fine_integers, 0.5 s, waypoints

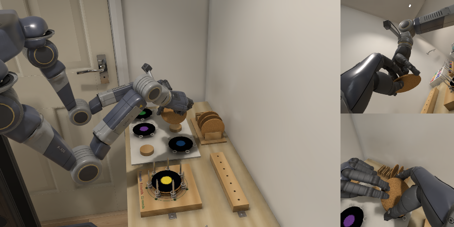R 540 78 185, -6 53 -85, 98 18 4, 94, tips 15 -8 124, 24 101 126, 6 102 125, -10 41 59, -21 41 53. L 518 105 198, 42 -82 -39, 1 44 -90, 7, tips 15 -35 125, 24 -57 125, 6 -57 125, -10 -42 56, -22 -42 51. Base. Camera 402 -830 704, 12 86 -50, 99 -15 -3
53978,7802,18548,-17133,-20732,-5401,9440,1457,-797,12426,2352,10074,12594,625,10211,12518,-1000,4140,5902,-2146,4090,5345,51838,10532,19756,-3135,23317,-14640,695,1538,-3513,12462,2433,-5728,12535,635,-5688,12506,-1004,-4239,5616,-2191,-4179,5112,0,0,0

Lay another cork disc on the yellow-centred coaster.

53655,6689,18361,-17602,-20700,-5148,7945,1501,-85,12547,2352,9995,12646,629,9662,12554,-1012,4157,5866,-2099,4091,5348,50477,12974,21048,-3174,23372,-14592,2441,1526,-2713,12475,2372,-6635,12563,640,-6660,12530,-996,-4048,6224,-2112,-3867,5715,1,2,1
